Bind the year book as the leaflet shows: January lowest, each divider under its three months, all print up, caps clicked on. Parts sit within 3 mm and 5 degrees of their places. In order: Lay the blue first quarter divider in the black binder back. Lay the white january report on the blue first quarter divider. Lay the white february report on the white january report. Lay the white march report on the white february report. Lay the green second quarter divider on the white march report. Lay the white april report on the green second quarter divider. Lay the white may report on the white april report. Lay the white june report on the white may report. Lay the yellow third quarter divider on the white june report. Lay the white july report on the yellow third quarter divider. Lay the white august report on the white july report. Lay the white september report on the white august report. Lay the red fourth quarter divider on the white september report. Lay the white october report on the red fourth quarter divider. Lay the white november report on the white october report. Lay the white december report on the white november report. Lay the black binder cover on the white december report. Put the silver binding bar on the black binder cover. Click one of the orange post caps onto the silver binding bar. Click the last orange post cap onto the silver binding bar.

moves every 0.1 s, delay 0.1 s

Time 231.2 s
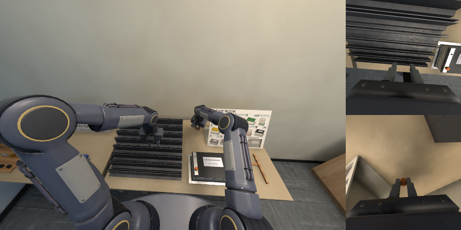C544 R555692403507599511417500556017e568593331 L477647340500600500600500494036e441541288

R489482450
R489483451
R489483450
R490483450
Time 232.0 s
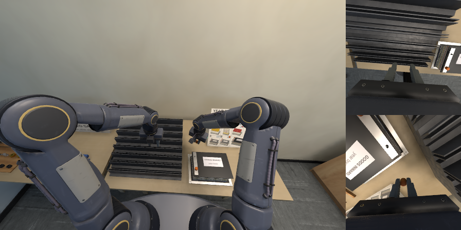C544 R545676361507599510417500556017e567559310 L477647340500600500600500494036e441541289

R490487455e496480476
R492494462e495486483
R495507478e493497498
R498517492e491506510
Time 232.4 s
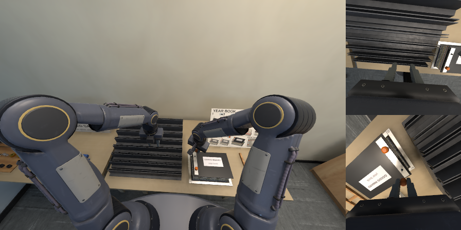C544 R541671342507599510417500556017e565550300 L477647340500600500600500494036e441541289

R500514498e494507510
Re498502504
hold
hold
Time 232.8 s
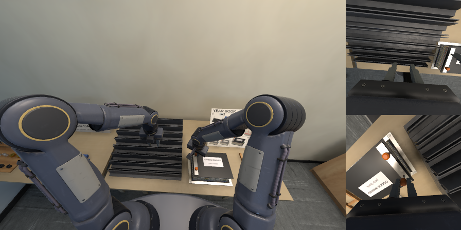C544 R540676340507599510417500556017e563551302 L477647340500600500600500494036e441541289

hold
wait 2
R499503500
R498508501
R499510501
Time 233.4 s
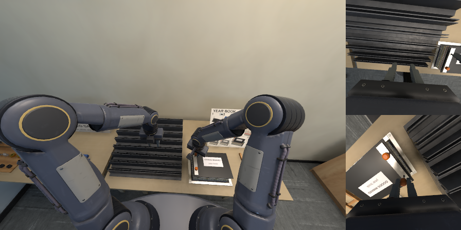C544 R540677340507599510417500556017e562552303 L477647340500600500600500494036e441541289

R500510500
R500510499
R500510499
R500509499
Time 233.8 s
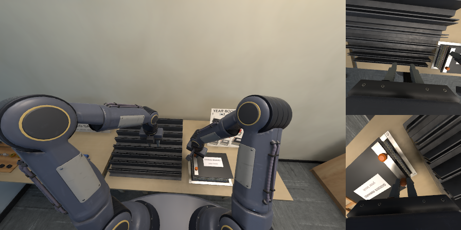C544 R540681340507599510417500556017e560554306 L477647340500600500600500494036e441541289

R500509499
hold
R499507499500500500500
R499502499
